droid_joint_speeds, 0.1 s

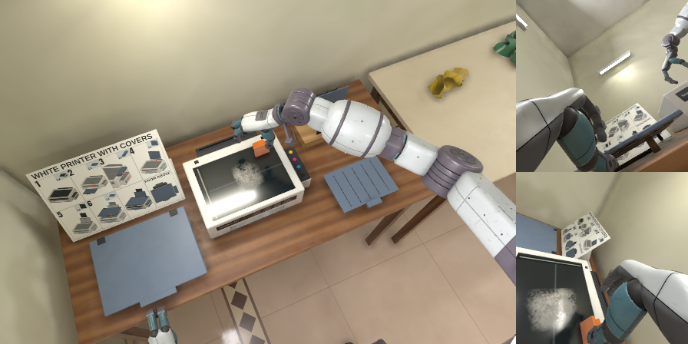R joints 69 22 -59 74 62 -55 -10, 840 27 214, 9 6 -99, 64 76 10, 80, tips 21 8 153, 30 108 155, 6 108 155. L joints -13 25 14 86 6 45 25, 508 518 74, 96 -5 -27, -27 1 -96, 16, tips 21 -9 153, 29 -44 130, 7 -47 128. Torso joints 555. Base. Camera 241 284 1251, 42 -19 -89, -44 -90 -1

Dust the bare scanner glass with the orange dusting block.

[0.12, -0.10, 0.06, -0.45, 0.69, -0.27, -1.15, 0.33, 0.000, 0.000, 0.000, 0.000, 0.000, 0.000, 0.000, 0.000, 0.000, 0.00, 0.00, 0.00, 0.01, 0.00, 0.00, 0.00, 0.87, 0.000, 0.000, 0.000, 0.000, 0.000, 0.000, 0.000, 0.000, 0.000, 0.000, 0.000, 0.000, 0.00]
